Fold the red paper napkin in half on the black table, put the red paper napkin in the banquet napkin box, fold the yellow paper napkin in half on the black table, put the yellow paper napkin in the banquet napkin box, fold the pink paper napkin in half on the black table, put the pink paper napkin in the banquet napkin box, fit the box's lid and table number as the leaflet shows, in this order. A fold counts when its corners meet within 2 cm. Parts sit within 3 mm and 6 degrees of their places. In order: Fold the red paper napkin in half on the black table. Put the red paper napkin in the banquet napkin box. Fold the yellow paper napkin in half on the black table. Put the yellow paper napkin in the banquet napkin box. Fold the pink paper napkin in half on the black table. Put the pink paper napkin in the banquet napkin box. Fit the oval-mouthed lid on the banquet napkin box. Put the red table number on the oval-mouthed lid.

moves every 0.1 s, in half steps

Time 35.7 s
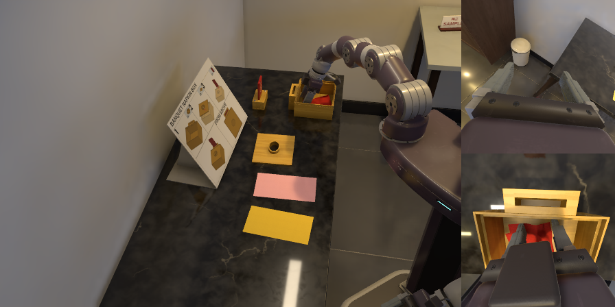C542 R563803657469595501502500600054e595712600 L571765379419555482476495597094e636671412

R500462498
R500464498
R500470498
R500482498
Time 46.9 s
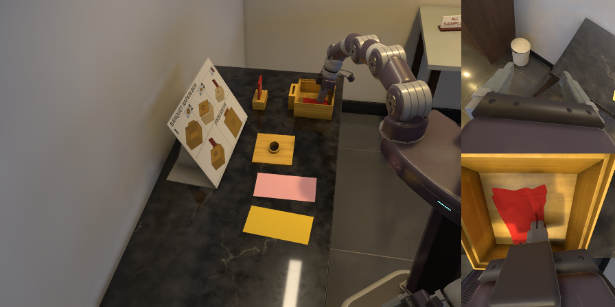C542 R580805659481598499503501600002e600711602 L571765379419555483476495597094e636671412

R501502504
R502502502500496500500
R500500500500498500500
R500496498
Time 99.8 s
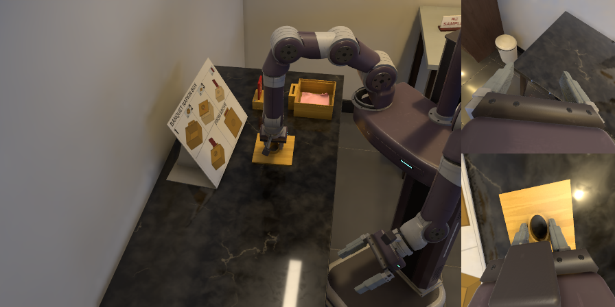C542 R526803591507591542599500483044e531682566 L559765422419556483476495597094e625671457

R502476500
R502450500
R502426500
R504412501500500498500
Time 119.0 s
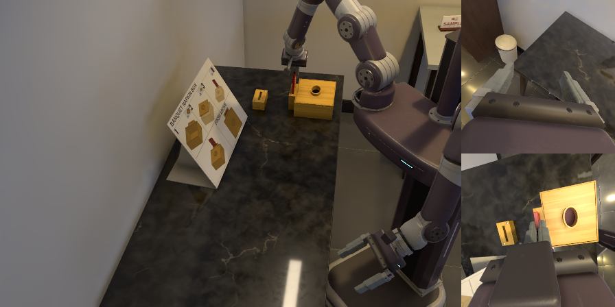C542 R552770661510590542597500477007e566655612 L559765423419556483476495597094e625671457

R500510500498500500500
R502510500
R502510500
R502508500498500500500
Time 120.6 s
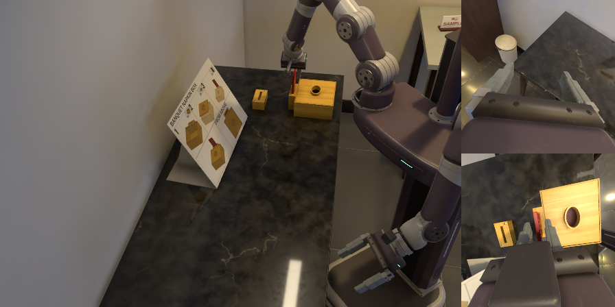C542 R552773661510591541597499477029e564657614 L559765423419556483476495597094e625671457

hold
hold
R502482498
R502460498
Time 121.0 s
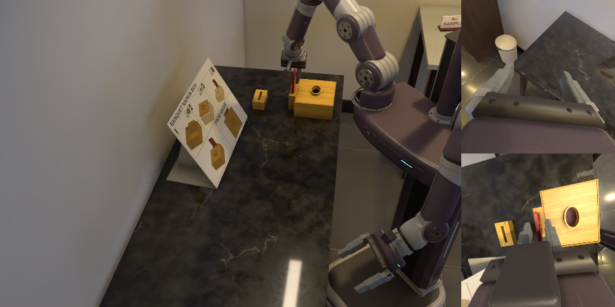C542 R552770661510591541597500477029e565656613 L559765423419556483476495597094e625671457

R504440497
R507430493
R514424484498500500500
R519424474
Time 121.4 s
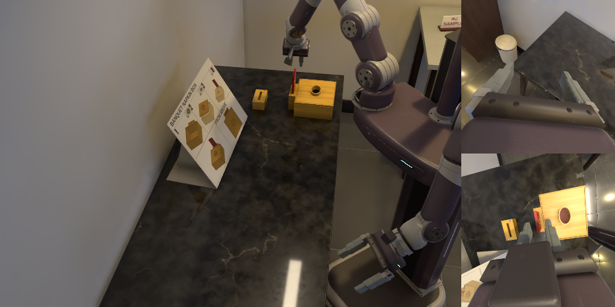C542 R553756659510591541597500477029e571647606 L559765423419556483476495597094e625671457

R522436471
R519454474
R514474486
R507490495
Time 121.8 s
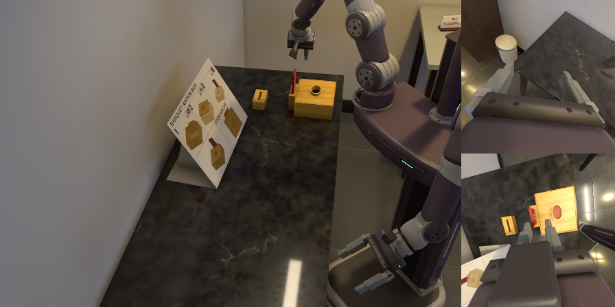C542 R556747655510591541597500477029e577640598 L559765422419555483476495597094e625671457

hold
hold
hold
hold
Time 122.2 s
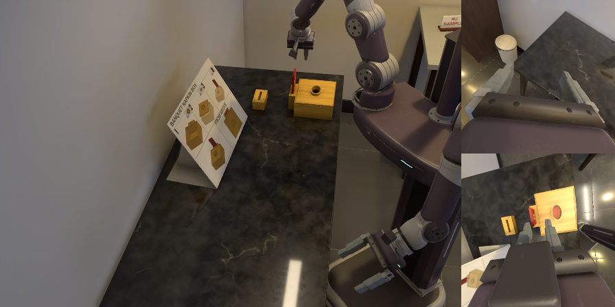C542 R556748655510591540597499477029e577640598 L559765423419556483476495597094e625671457

hold
hold
hold
hold
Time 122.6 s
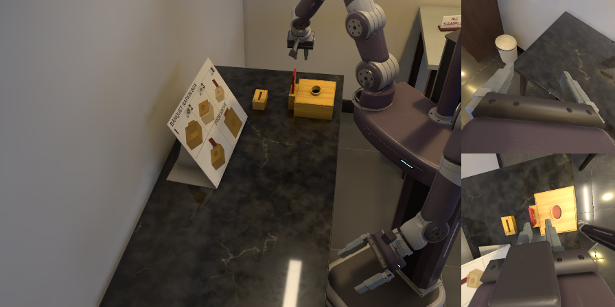C542 R556748655510591540597499477029e577640598 L559765422419555483476495597094e625671457

hold
hold
hold
hold
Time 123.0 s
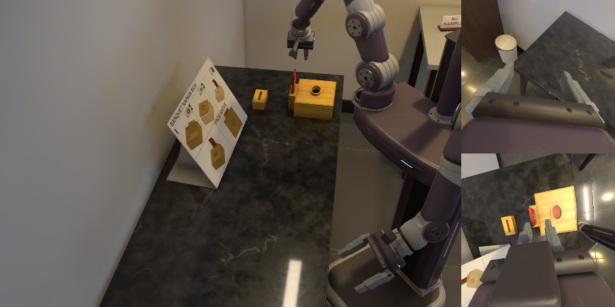C542 R556748655510591540597499477029e577640598 L559765423419556483476495597094e625671457

done
